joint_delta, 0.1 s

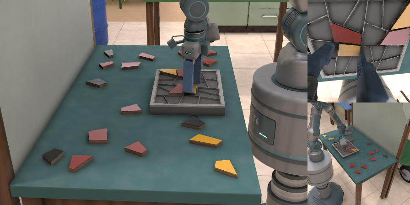R joints 17 12 139 -8 32 -147, 342 -117 57, -7 -6 -100, -68 -72 9, 63. Torso joints 140. Base. Camera 870 1006 604, -29 -85 -45, -94 33 -2

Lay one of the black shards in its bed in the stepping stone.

R448493481504541602496 B500500500
